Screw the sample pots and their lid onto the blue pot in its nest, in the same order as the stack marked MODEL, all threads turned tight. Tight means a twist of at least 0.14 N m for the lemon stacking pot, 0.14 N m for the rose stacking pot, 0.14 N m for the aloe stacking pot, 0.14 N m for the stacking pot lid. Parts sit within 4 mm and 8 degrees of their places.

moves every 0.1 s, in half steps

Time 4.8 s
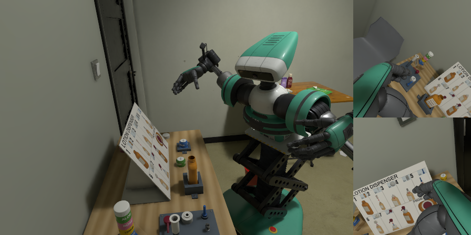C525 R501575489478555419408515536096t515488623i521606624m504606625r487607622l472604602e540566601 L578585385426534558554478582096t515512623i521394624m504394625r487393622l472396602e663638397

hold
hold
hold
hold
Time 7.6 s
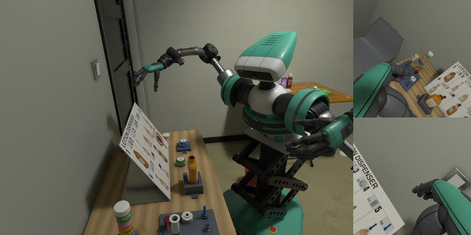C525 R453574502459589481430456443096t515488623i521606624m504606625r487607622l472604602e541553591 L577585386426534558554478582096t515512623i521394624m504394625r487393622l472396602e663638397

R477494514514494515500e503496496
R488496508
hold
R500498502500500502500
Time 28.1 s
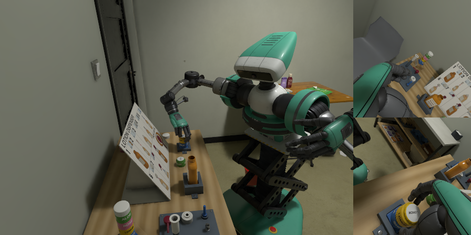C525 R495644494500600500563500422051t514514624i524580625m507580625r490540566l478539560e514592588 L577585386426534558554478582096t515512623i521394624m504394625r487393622l472396602e662639397

R500500500500384500500e451484408
R500500500500382500500
R498500502502382500500e464486401
R498500502502384500500e474482404
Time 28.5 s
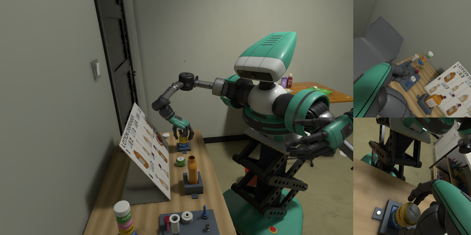C525 R495644494500600499600500494051t514514624i524580625m507580625r490540566l478539560e504589569 L577585386426534558554478582096t515512623i521394624m504394625r487393622l472396602e663639397

R498498502502384500500t501501500i500499500m500499500e483482412
R498498500502382500500e489486421
R498500500502390500500t500504500i500496500m500496500
R498500500502416502500t500509500i500491500m500491500e499484457
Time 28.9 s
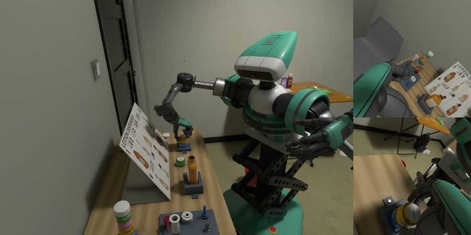C525 R495644493501600499574499567046t515516624i524577625m507577625r490540566l478539560e502587553 L577585386426534558554478582096t515512623i521394624m504394625r487393622l472396602e663638397

R500500502502446502500t500504500i500499500m500498500e504472474
R500498502502474502500t501511498i499496499m500495498r500500498l500500498
Rt501520495i499492498m499492497r500500497l501500497
Rt501523494i499488498m499488496r500500497
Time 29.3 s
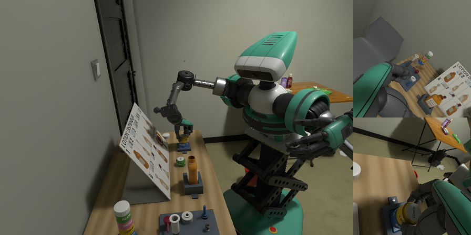C525 R494644494500600500562500579037t516522624i524574625m506575625r490540563l479539558e502583550 L577585386426534558554478582096t515512623i521394624m504394625r487393622l472396602e663638397

R500498500500500500500r500500497l501501497
R500498500500506500500t501523494i499487498m500486496r500500497
R500500500500528500500r500500497l500500498
R500500502500556502500r500500497l500500498e500504522
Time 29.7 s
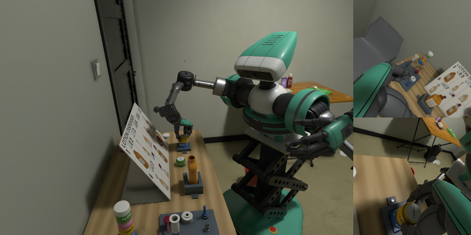C525 R495644494500600500572500570036t515522624i524573625m506574625r490540560l479540555e502584551 L577585386426534558554478582096t515512623i521394624m504394625r487393622l472396602e663638397

R500500502500586502500l500500498
R502500500500606500500e506504558
R502500500498616500500i498489498r500501498l500501498
R502500500498618502500e518504586
